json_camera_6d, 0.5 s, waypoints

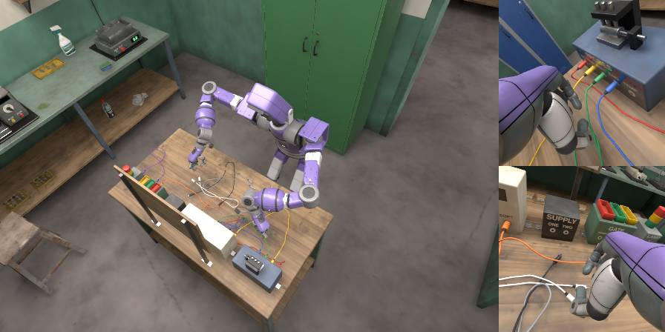R -302 12 1850, 19 73 66, -87 43 -22, 11, tips 17 28 106, 17 65 108, 7 44 74, -10 40 66. L 57 351 1611, 1 62 79, -62 -61 49, 9, tips 17 -30 107, 18 -64 108, 6 -43 74, -10 -40 66. Base. Camera 2427, -8 -58 -81
{"right": {"position": [-0.302, 0.012, 1.850], "rotation": [0.445, 0.535, -0.718, -0.875, 0.430, -0.222], "gripper": 0.011, "thumb": [0.017, 0.028, 0.106], "index": [0.017, 0.065, 0.108], "middle": [0.007, 0.044, 0.074], "ring": [-0.010, 0.040, 0.066]}, "left": {"position": [0.057, 0.351, 1.611], "rotation": [-0.788, 0.490, -0.372, -0.615, -0.615, 0.494], "gripper": 0.009, "thumb": [0.017, -0.030, 0.107], "index": [0.018, -0.064, 0.108], "middle": [0.006, -0.043, 0.074], "ring": [-0.010, -0.040, 0.066]}, "base": [0.000, 0.000, 0.000]}

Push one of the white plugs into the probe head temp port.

{"right": {"position": [-0.302, 0.012, 1.850], "rotation": [0.445, 0.535, -0.718, -0.875, 0.431, -0.222], "gripper": 0.011, "thumb": [0.017, 0.029, 0.106], "index": [0.017, 0.066, 0.108], "middle": [0.007, 0.044, 0.074], "ring": [-0.010, 0.040, 0.065]}, "left": {"position": [-0.052, 0.287, 1.665], "rotation": [-0.998, 0.023, -0.062, -0.055, -0.809, 0.586], "gripper": 0.009, "thumb": [0.018, -0.030, 0.106], "index": [0.017, -0.064, 0.108], "middle": [0.006, -0.044, 0.073], "ring": [-0.010, -0.040, 0.066]}, "base": [0.000, 0.000, 0.000]}
